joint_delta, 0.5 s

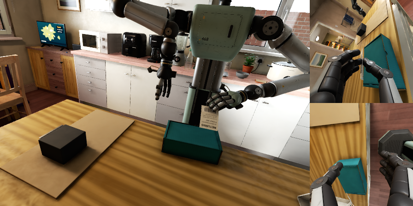R joints 100 46 -114 138 -73 -20 -1, 392 -196 1000, 20 0 -98, -98 0 -20, 93, tips 0 -57 145, 23 55 147, 0 54 146, -23 55 147. L joints 4 62 -61 132 13 -10 58, 411 57 1007, 62 -73 -27, -47 -7 -88, 0, tips 0 10 145, 23 -12 147, 0 -4 144, -23 -11 146. Torso joints 842. Base. Camera 1126 17 1313, -86 -28 -43, -35 93 9

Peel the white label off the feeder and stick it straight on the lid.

R497483516435511528441501t500501500i500500500m500500500r500501500 L528439499464472476497500t500493498i500500500m500511495r500500500
